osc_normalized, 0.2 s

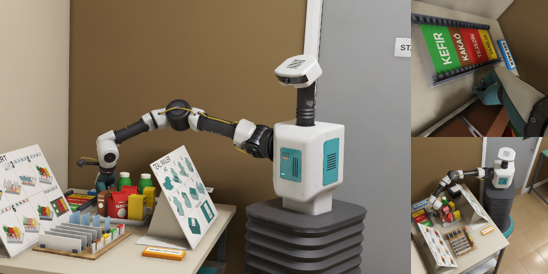R 367 -671 882, 1 24 -97, -37 -90 -22, 0, tips 15 48 122, 24 46 124, 6 50 125, -10 42 58, -22 41 53. Base. Camera 1614 1078 1470, -71 -69 -14, -70 71 5

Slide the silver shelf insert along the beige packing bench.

[-0.015, 0.024, 0.000, 0.000, 0.000, 0.000, 1.00, 0.000, 0.000, 0.000, 0.000, 0.000, 0.000, 0.000, 0.000, 0.000, 0.000, 0.000, 0.000, -0.001, 0.000, -0.007, 0.000, 0.000, 0.000]
